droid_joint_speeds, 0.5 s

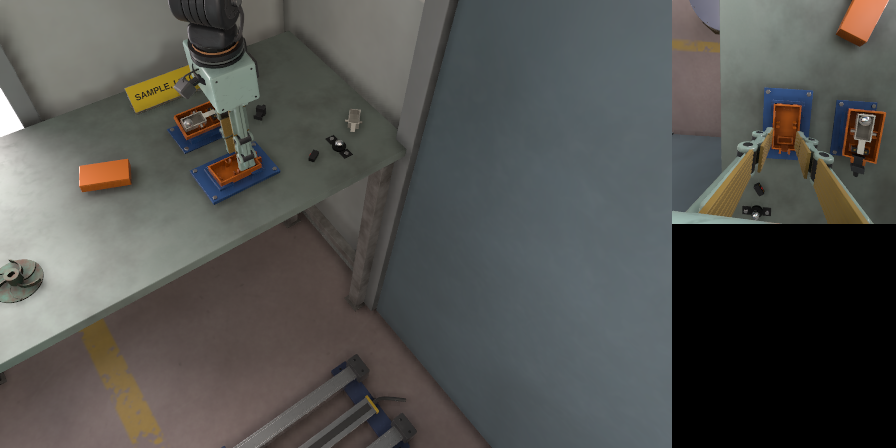R joints -32 53 102 -5 23 -139, 716 416 64, 6 -1 -100, 7 100 0, 44. Torso joints 224. Camera 403 -267 835, 38 44 -81, 80 -59 6

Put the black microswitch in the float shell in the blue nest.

[-0.06, -0.01, 0.06, -0.99, -0.12, 1.40, 0.75, 0.000]
